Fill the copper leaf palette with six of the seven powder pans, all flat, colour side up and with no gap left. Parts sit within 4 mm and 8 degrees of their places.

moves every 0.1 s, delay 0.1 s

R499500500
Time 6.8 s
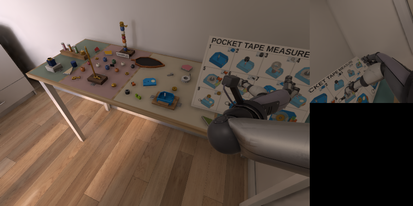C546 R566562323526514595595479477080t513490603i518589604m503590605r489590602e562519237 E532546

R499498500
R499493500e500493500
R499485500e500485500
R499477500e500478500
R499470500e500474498
R499468500e500472497
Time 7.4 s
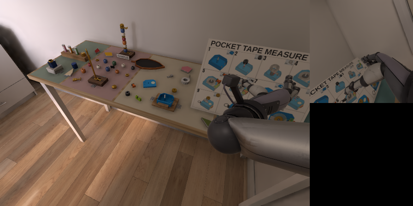C546 R566561323526514595595479477080t513490603i518589604m503590605r489590602e562518237 E532546

R499468500e500472497
R499471500e500473499
R500473500e500474500
R500474500e500474500
R500474500e500474501
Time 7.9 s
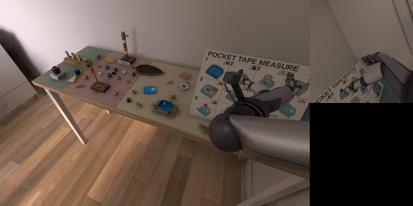C546 R566560323526514596595479477080t513490603i518589604m503590605r489590602e562518236 E532546

R499474500e500474501
R499474500e500474501
R499474500e500474501
R499474500e500474501
R499477500e500474503
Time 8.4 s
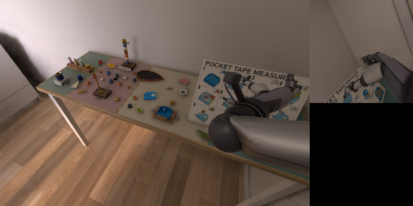C546 R566560323526514595595479477080t513490603i518589604m503590605r489590602e563517236 E532546

R499483500e499478504
hold
R499496501
hold
hold
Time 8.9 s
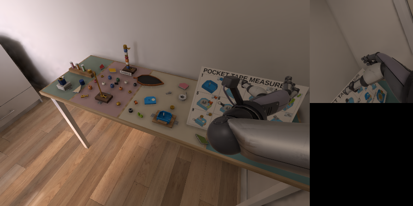C546 R566562323526514595595479477080t513490603i518589604m503590605r489590602e562519237 E532546

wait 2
R504501499499501501500
R517506499496504503500e512504497
R535514497492508506500e525510494
R556525493487512510500e537517490
R573538487483515515500e547524484
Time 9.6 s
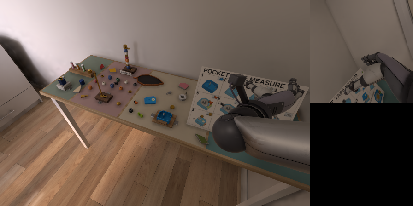C546 R572564323530518594595481474080t513490603i518589604m503590605r489590602e566520236 E532546

R585552478479516519500e553532479
R589567468477516522500e555539474
R587579458475516524500e553545469
R577585449476514524500e546548467
R564585445478512524500e538547466
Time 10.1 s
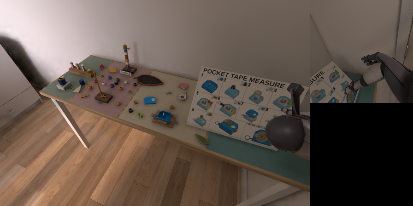C546 R607588312539554574590496456080t513490603i518589604m503590605r489590602e587534227 E532546

R548577446481509521500e529542468
R533563453486507518500e520534473
R520545465490505512500e512523482
R510525480495503507500e506513489
hold
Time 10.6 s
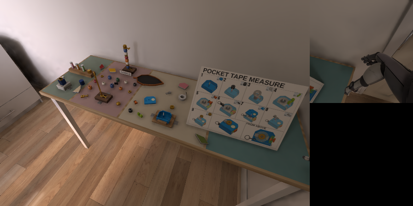C546 R627621291527581552582509444080t513490603i518589604m503590605r489590602e599551215 E532546

hold
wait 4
R498498500
hold
R498498500
hold
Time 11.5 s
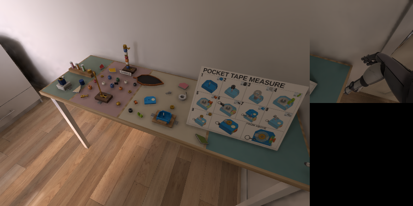C546 R628623289525583550581510443080t513490603i518589604m503590605r489590602e600552214 E532546

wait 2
Ri499500500m500493500r500498500
Ri497500500m500474495r500479500
Ri496500500m501455478r501453487
Ri496500500m502456461r502449465
Rm501473463r502466454
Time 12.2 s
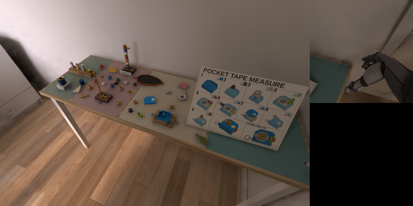C546 R628623289525583550581510443069t513490603i515589604m504554593r490556598e600552214 E532546

Rm501491478r501489468
Rr501499485
Rm500500497r500500495
hold
Rm500500499 B501505501
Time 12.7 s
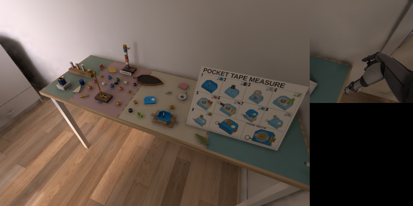C546 R628623289525583550581510443060t513489603i513588604m505537563r492534556e600552213 E532546

B503513503
B504522504
B506530506
B507538507
B509545509
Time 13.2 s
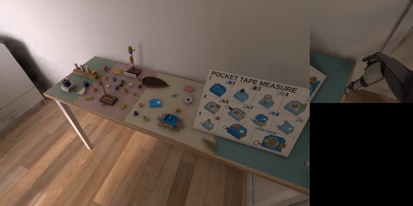C546 R628623289525583550581510443060t513489603i513588604m505537562r491534555e601552212 E532546

B510552510
B511558511
B512562512
B512565513
B513568514
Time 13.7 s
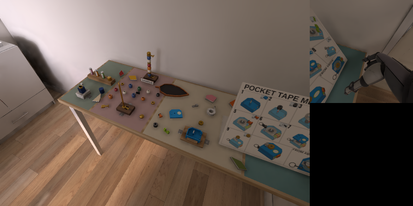C546 R628623289525583550581510443060t513489603i513588604m505537562r491534555e603552211 E532546

R499499500 B513570514
B513570514
B513569513
B513567513
B512563513
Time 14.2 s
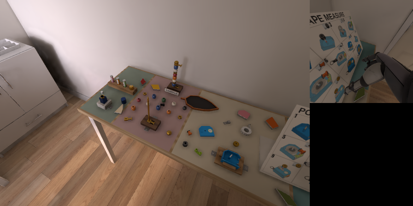C546 R628623289525583550581510443060t513489603i513588604m505537562r491534555e600552213 E532546

B511559512
B511555511
B510549509
B508542508
B506534507
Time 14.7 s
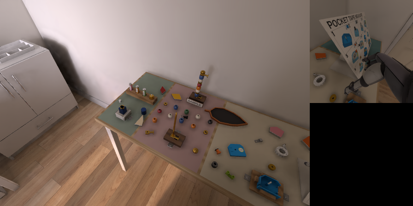C546 R629623288526583550581510442060t513489603i513588604m505537562r491534555e602552211 E532546

B505526505
B504518504
B502509502
hold
hold
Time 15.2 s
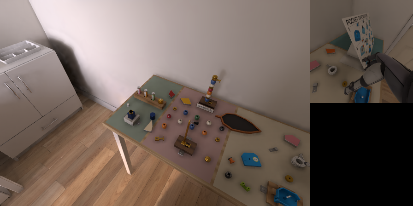C546 R629623288526583550581510442060t513489603i513588604m505537562r491534555e601552213 E532546

hold
hold
hold
hold
hold
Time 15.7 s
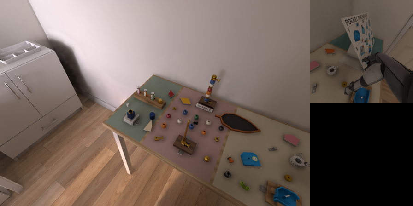C546 R628623289525583550581510443060t513489603i513588604m505537562r491534555e600552213 E532546

hold
E491500
E467500
E434499
E400499
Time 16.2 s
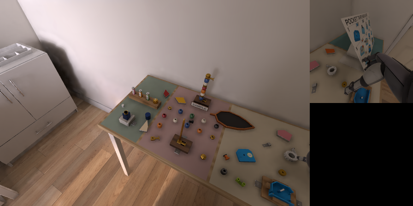C546 R624623298522583552585510448060t513489603i513588604m505537562r491534555e601552221 E528546

E375499
E364499
E369499
E389499
E421499
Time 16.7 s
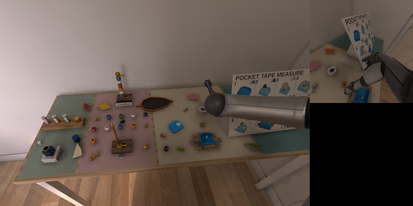C546 R556623359486583554599510511060t513489603i513588604m505537562r491534555e585552284 E490546

hold
hold
hold
hold
hold
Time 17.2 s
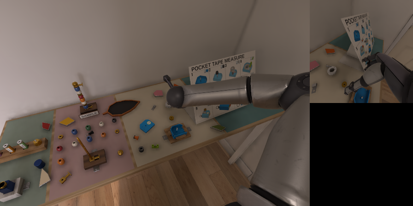C546 R528623368475583550595510531060t513489603i513588604m505537562r491534555e571552301 E478546

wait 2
B501499503
B505496513
B512492528
B519488543
B525485556
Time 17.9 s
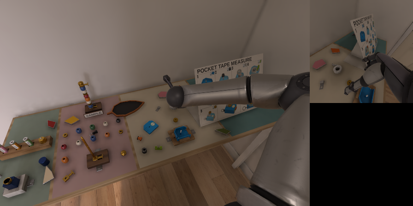C546 R528622368475582551594510531060t513489603i513588604m505537562r491534555e572552300 E478546

B528483565
B530481570
B531481571
B530482569
B527484562
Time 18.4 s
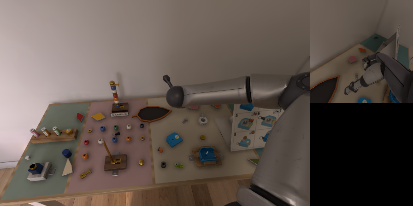C546 R527623368475583550595510531060t513489603i513588604m505537562r491534555e571552300 E478546

B522486552
B517489539
B510493524
hold
hold
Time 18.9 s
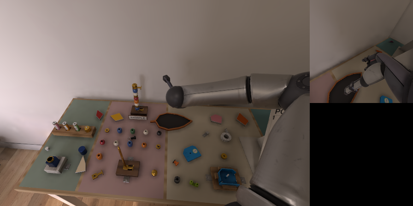C546 R528623367475583550595510531060t513489603i513588604m505537562r491534555e571552299 E478546

hold
hold
hold
R506501500500503500500t500505501i500495501
R515502498500506499500
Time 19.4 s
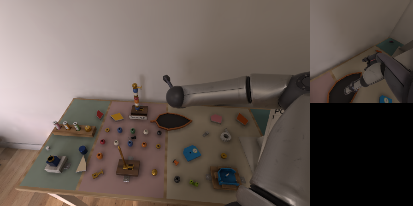C546 R528623368475583550595510531060t513489603i513587604m505537562r491534555e571552300 E478546

R529505497501512499500t500505501i500495501
R541508497501516498500t500505500i500499499
R550511498501520498500i500501499
R556512498500522498500i500502498
R558513498500524498500
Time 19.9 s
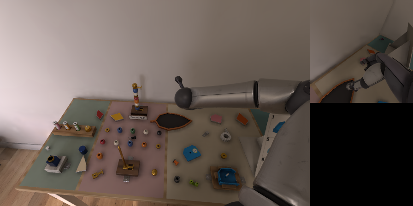C546 R543626368487583555599508511047t513498604i513578607m505537562r491534555e575554299 E478546

R559515497500524497500
R560516498500524497500
R560517498500524497500
R560518499500524497500
R560519499500524497500
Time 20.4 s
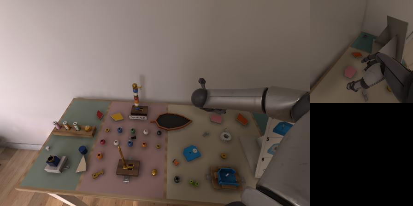C546 R570633367510583555597505475048t513498604i513580605m505537562r491534555e580560296 E478546

R561521500499524497500
R561523501499524498500
R557525502499522498500
R551526503500519498500
R540525503500514498500
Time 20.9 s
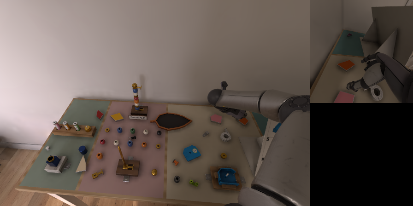C546 R599645368532583546581501441048t513498604i513580605m505537562r491534555e578567301 E478546

R529523503500510499500
R518519503500506499500
R510514502
hold
hold
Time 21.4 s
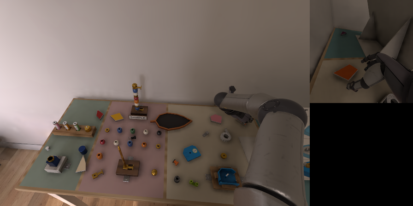C546 R608653369537583542575500434048t513498604i513580605m505537562r491534555e573574305 E478546

hold
R499499499
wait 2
R500500500t500498500i500502500
R502501501
R503502502
R504503502
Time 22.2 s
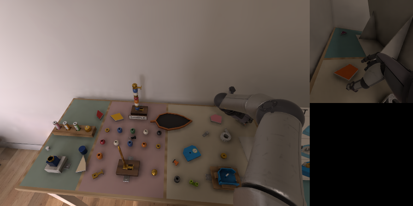C546 R608653369537583542575500434050t513497604i513582605m505537562r491534555e573575306 E478546

R504504502
R503504503
R503503503500501500500
R503503503
R504503502
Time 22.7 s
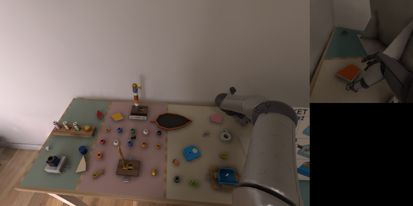C546 R610655371538583542575500434051t513496604i513582605m505537562r491534555e571577307 E478546

R504503502
R504503502
R503503502
R503504502
R504504502
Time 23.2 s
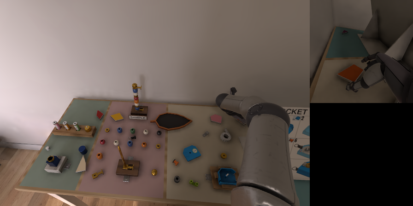C546 R612657372538583542575500433051t513496604i513582605m505537562r491534555e569580308 E478546

R504504502
R504503503
R503503502
R503503503
R503503501
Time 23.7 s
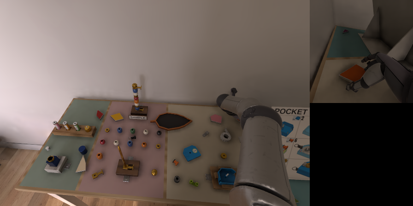C546 R614659373538583542574500433051t513496604i513582605m505537562r491534555e567584309 E478546

R502504500
R501503500
R499504500
R499504499
R499504499
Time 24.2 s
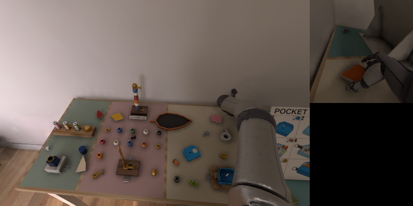C546 R615661374538583542574500433051t513496604i513582605m505537562r491534555e566587309 E478546

R500503499
R500503499
R499504499
R499504499
R499504499
